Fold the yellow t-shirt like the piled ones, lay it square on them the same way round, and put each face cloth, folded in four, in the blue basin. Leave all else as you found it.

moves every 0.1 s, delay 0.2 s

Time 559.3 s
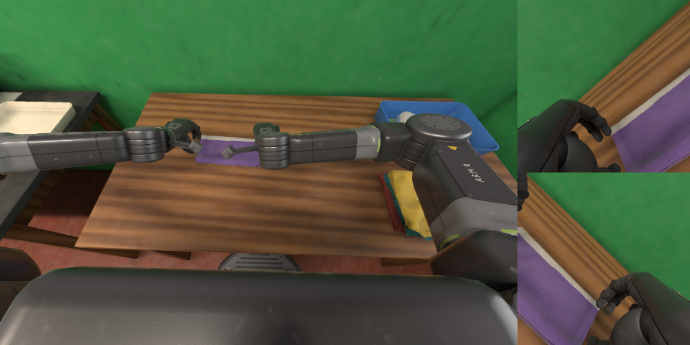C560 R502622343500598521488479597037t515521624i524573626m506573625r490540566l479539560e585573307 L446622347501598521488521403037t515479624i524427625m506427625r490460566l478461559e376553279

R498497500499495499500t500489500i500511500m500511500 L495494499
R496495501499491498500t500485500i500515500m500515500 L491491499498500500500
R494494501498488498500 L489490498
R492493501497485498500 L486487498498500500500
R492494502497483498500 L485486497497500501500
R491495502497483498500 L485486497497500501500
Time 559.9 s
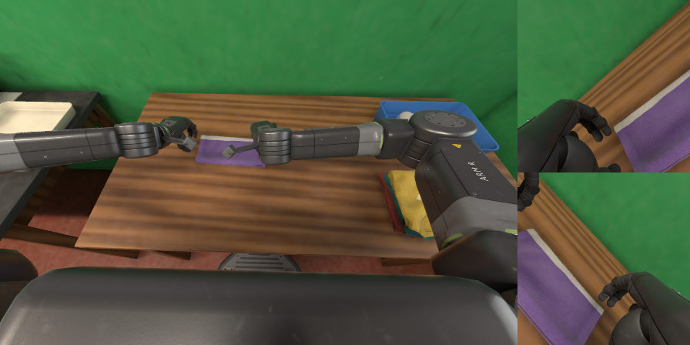C560 R500620344500598518474482595067t515506624i524588626m506588625r490540566l479539560e586569308 L442619347501598519488519403037t515479624i524427625m506427625r490460566l478461559e373550274

R491496503497482498500e503486502 L485486497497500500500
R490497503497483498500 L484487498497500500500
R490497503497483498500 L484487498
R490498502496483498500 L485487497498500500500
R490498503496482498500 L485486497497500500500
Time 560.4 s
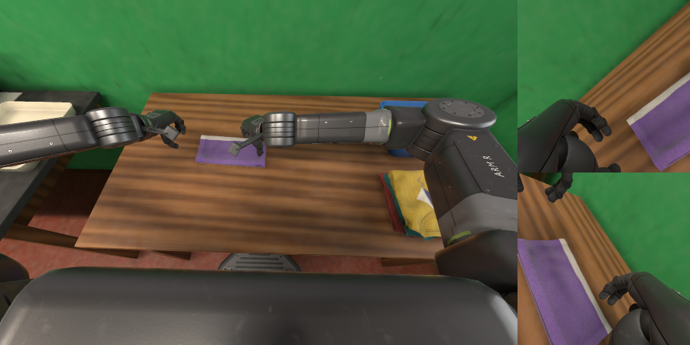C560 R495619345500599513447489584069t515505624i524589626m506589625r490540566l479539560e586564309 L434613346500599514488514402037t515479624i524427625m506427625r490460566l478461559e370548267

R490500503497482498500 L486487497497500500500
R489500503498483499500 L486487497497500500500
R489502503498483500500 L485487496
R489503503498482500500e491492504 L485487496498500501500
R490505504498482500500 L486488496497500501500
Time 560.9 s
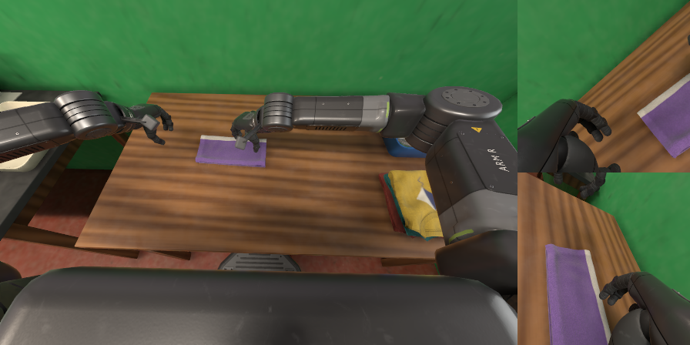C560 R489619347500600508424495565069t515505624i524589626m506589625r490540566l479539560e584560310 L426607345501600509488509401037t515479624i524427625m506427625r490460566l478461559e367547260

R489505505498483499500 L487488496
R489508504498483499500 L486489496497500500500
R488509504499482500500 L486488496
R488511504499482500500 L486488496497500500500
R489511505498483500500 L487489495
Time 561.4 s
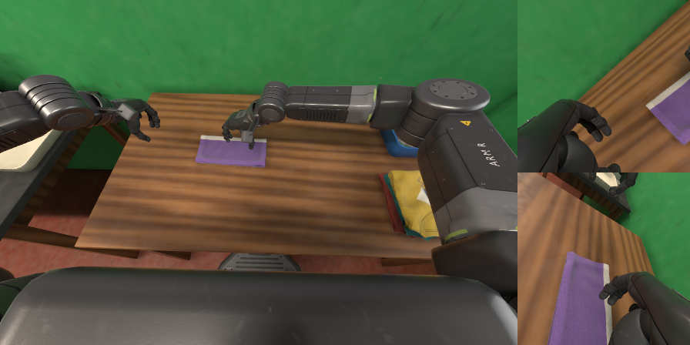C560 R483623349500600504408499540069t515505624i524589626m506589625r490540566l479539560e577560312 L419602343500600505487505401037t515479624i524427625m506427625r490460566l478461559e366547254

R489511504498484500500 L488490495498500500500
R490511504499485500500 L490491495498500500500
R492509503500488499500 L492492496498500500500
R495506502500491499500 L495494497
R498503501500495500500 L497496498
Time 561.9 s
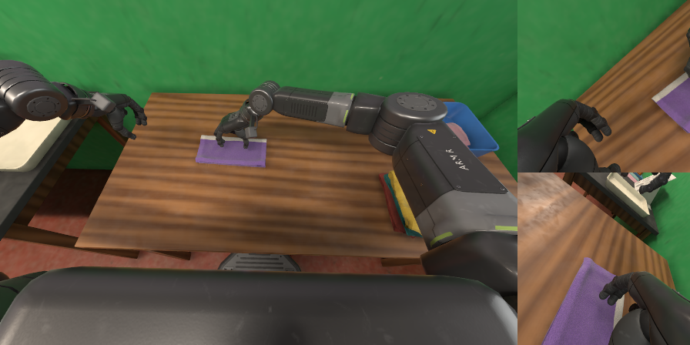C560 R477629352500600501401500513069t515505624i524589626m506589625r490540566l479539560e568567313 L412597341501600501487501401037t515479624i524427625m506427625r490460566l478461559e365547250

hold
R501499499
hold
hold
R501501500
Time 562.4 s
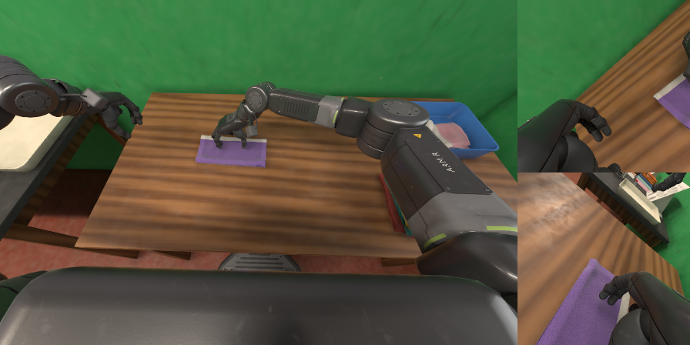C560 R476630352500600500400500507069t515505624i524589626m506589625r490540566l479539560e566569313 L411596340500600500487500401037t515479624i524427625m506427625r490460566l478461559e365547249

R501503499
R501507499
R501509499
R501511499
R500512499e495504500
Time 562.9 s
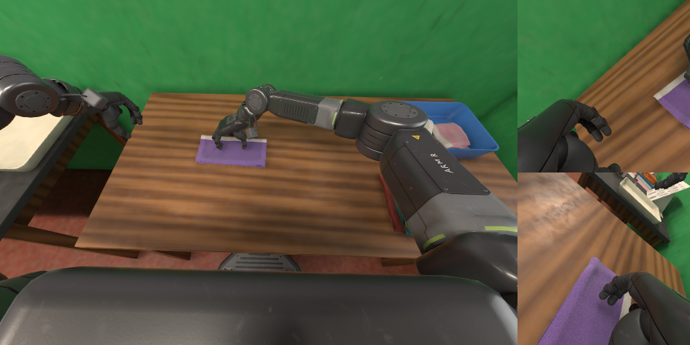C560 R476633352500600500400500507069t515505624i524589626m506589625r490540566l479539560e565570312 L411596340500600500487501401037t515479624i524427625m506427625r490460566l478461559e365547249

R501512499
R501511499500500500500
R501509499
R500506499
R501504499
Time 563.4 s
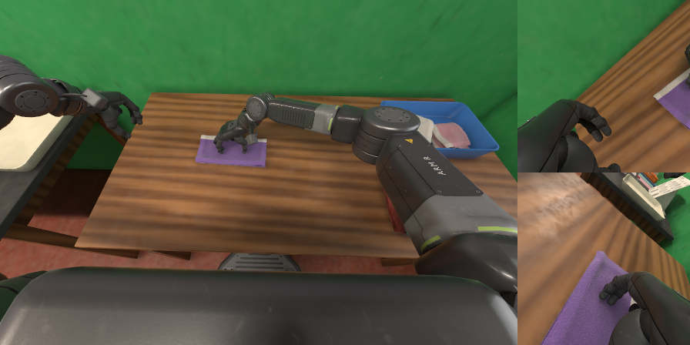C560 R476638352500600500400500507069t515505624i524589626m506589625r490540566l479539560e564573312 L411596340500600500487500401037t515479624i524427625m506427625r490460566l478461559e365547249

hold
hold
Rt500507501i500496500m500495501
L501499500
Rt500507500i500496500m500495500
Rt500504500i500495500m500495500
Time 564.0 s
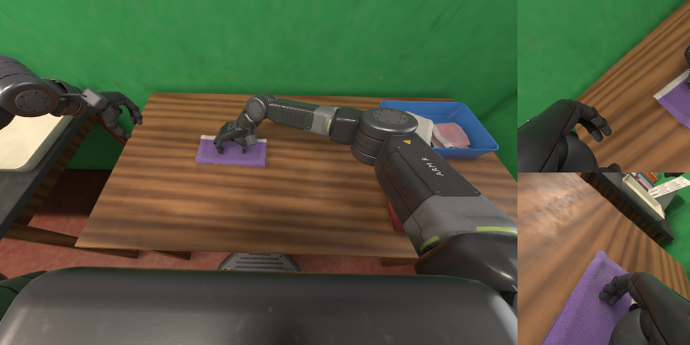C560 R476639353499600500400499507065t515507625i524587625m506586626r490540566l479539560e564573312 L411596340500600501487501401037t515479624i524427625m506427625r490460566l478461559e365547250

Ri500495500m500495500
Rt500504500i500495500m500495500
Ri500495500m500495500
Ri500495500m500495500
Rt500505500i500495500m500495500
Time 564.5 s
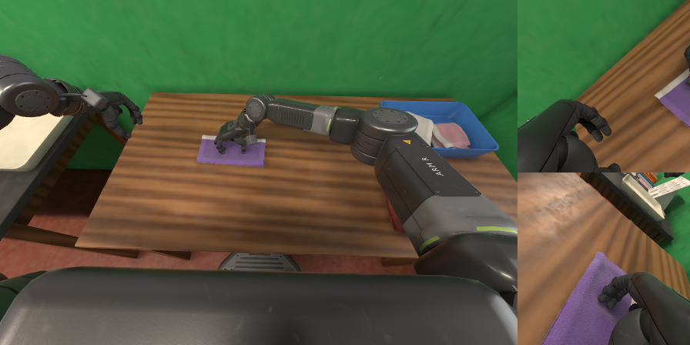C560 R476639353500600500400499507058t515509624i524582625m506581625r490540566l479539560e564573312 L411596340500600501487501401037t515479624i524427625m506427625r490460566l478461559e365547250

Ri500495500m500495500
Rt501505500i500495500m500495500
Rt501505500i500495500m500495500
Ri500495500m500495500
Rt500505500i500495500m500495500
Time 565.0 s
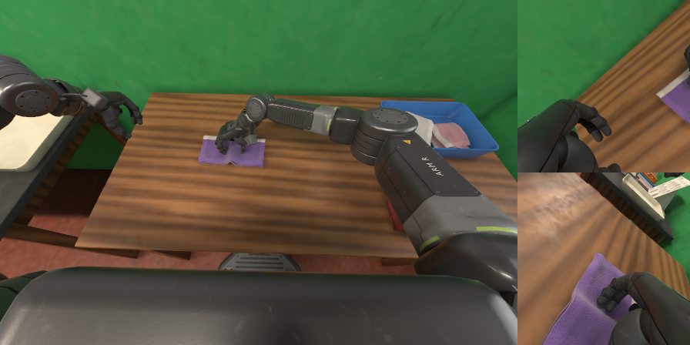C560 R476639353500600500400500507050t515511624i524577625m507575625r490540566l479539560e564573312 L411596340500600501487501401037t515479624i524427625m506427625r490460566l478461559e365547250

Rt500505500i499495500m500495500
Rt500505500i499494500m500495500
Rt500506500i500494500m500495500
Ri500494500m500495500
Rt501506500i500494500m500495500
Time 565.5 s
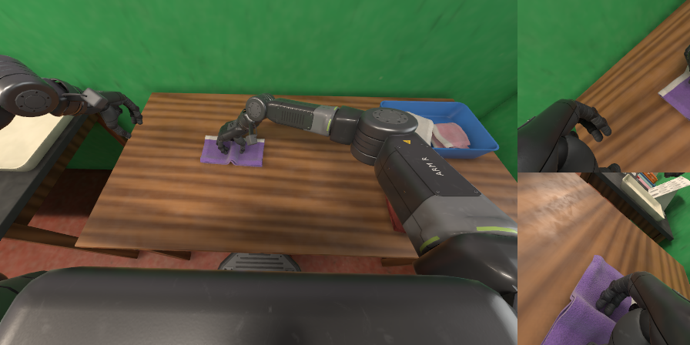C560 R476639353500600500400500507040t514515624i524570626m507569625r490540566l479539560e564573312 L411596340500600501487501401037t515479624i524427625m506427625r490460566l478461559e365547250

Rt501506500i500494500m500495500
Rt501506500i500494500m500495500
Rt500506500i500494500m500495501
Rt500507500i500493500m500495501
Rt500507500i500493500m500495500
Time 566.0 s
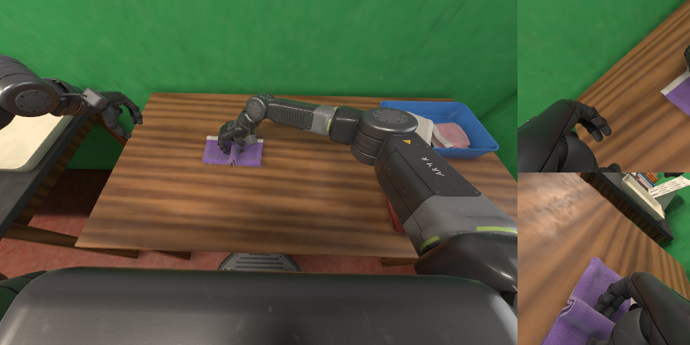C560 R476638353500600500400500507027t515520625i524562626m507562625r490540566l479539560e563573312 L411596340500600501487501401037t515479624i524427625m506427625r490460566l478461559e365547250

Rt500508499i500493499m500494499
Rt500508499i500492499m500494499
Rt500508499i500493499m500495500
Ri499494500m500495500
Rt501502500i499494499m500495500
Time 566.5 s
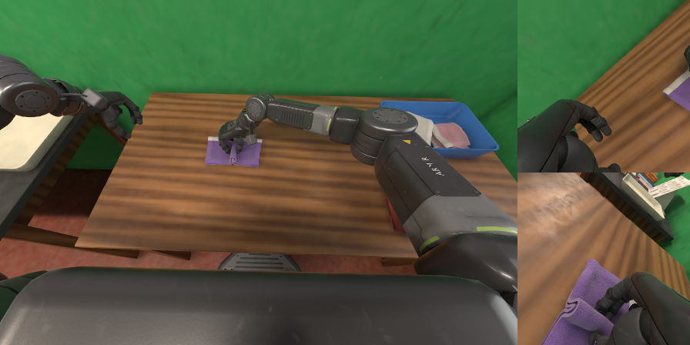C560 R476638353500600500400500507013t514526625i525553626m507554625r490540566l479539560e563573312 L411596340500600501487501401037t515479624i524427625m506427625r490460566l478461559e365547250

Ri499499500m499494500
Rm499494499
Rt502518496i498492497m499493496r500500499l500500499
Rt503531490i496486494m499488492r500500497l501500497
Rt505541483i495482491m498484489
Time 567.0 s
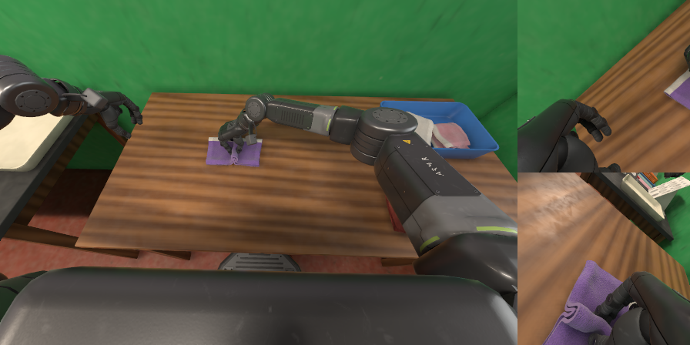C560 R476638353500600500400500507009t514525625i523549625m506550626r490540566l479539560e563573312 L411596340500600501487501401037t515479624i524427625m506427625r490460566l478461559e365547250

Rr500500497
Ri496483492m501487492r500500497l501500497
Rm499486491
Rt505537484m498485491r500500497
Ri494482491r500501497l500500498
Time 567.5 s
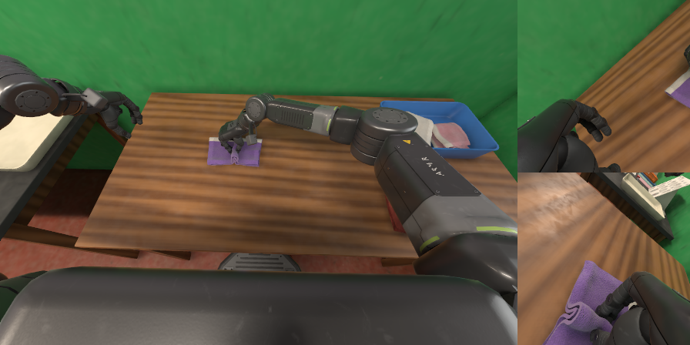C560 R476639353500600500400500507004t515530624i524548625m506548624r490540561l479539555e563573312 L411596340500600501487501401037t515479624i524427625m506427625r490460566l478461559e365547250

R502503498t505538483m498484491l500500498
R502499498r500501497
R502493498l500501498
R502485499t505539483r500501498
R502477499
R501471499r499501499l500501499
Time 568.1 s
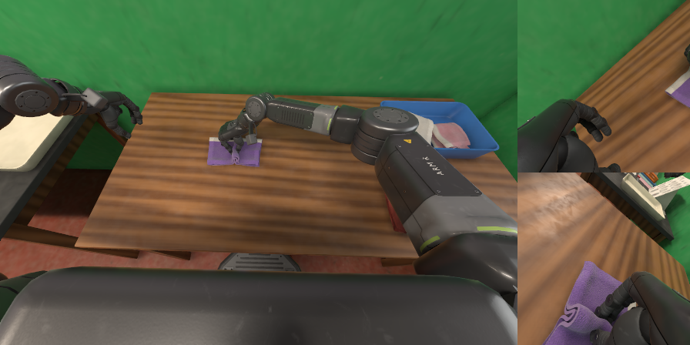C560 R476637352500600500400500507003t514530624i524548625m506547625r490541557l479540552e564572312 L411596340500600500487500401037t515479624i524427625m506427625r490460566l478461559e365547249

R501469499m498484490r499502499
R501468499l500501500e503481504
R501470499l500501500e502481503
R501471499e502482502
R502470499500501500500
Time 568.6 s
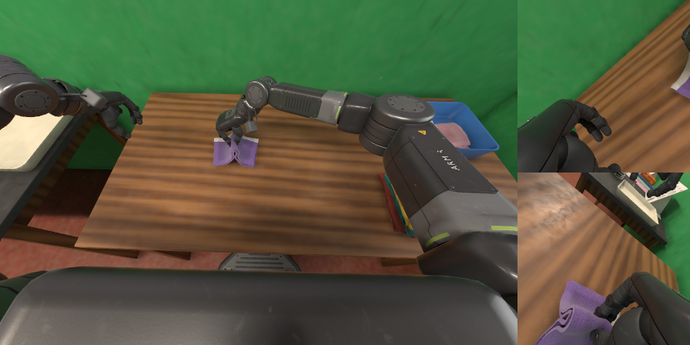C560 R476623352500600500400500507003t514530624i524548625m506548625r490543556l478541551e567563314 L411596340500600500487500401037t515479624i524427625m506427625r490460566l478461559e365547249

R506470498500502500500
R511470497500503500500
R516471497500503500500
R518471497500503500500
R521473497499503500500
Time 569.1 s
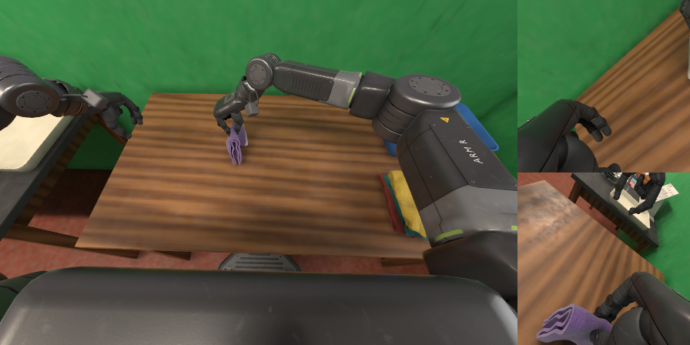C560 R478611352500600500400500510003t514530624i524548625m507548625r490543556l478542551e570557314 L411596340500600500487501401037t515479624i524427625m506427625r490460566l478461559e365547249

R523475496e521484495
R524479496500502500500
R524483496500503500500
R524487496500504500500
R523488496500503500500
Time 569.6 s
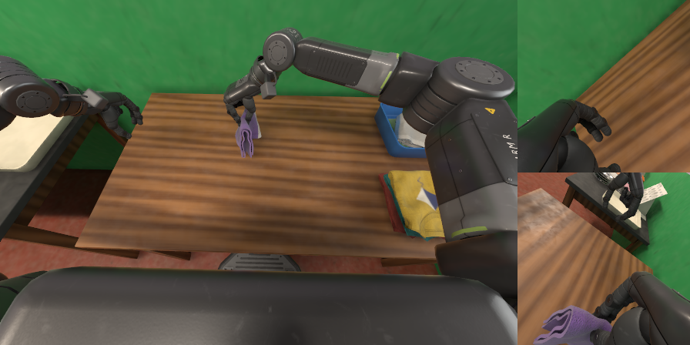C560 R489598351500600500401500515003t514530624i524548625m507548625r490543556l478542551e582549311 L411596341500600500487501401037t515479624i524427625m506427625r490460566l478461559e365547250

R524489496500503500500
R525490496500503500500
R527491496500504500500
R528491496499504500500e523494488
R529491496499503500500e523493487
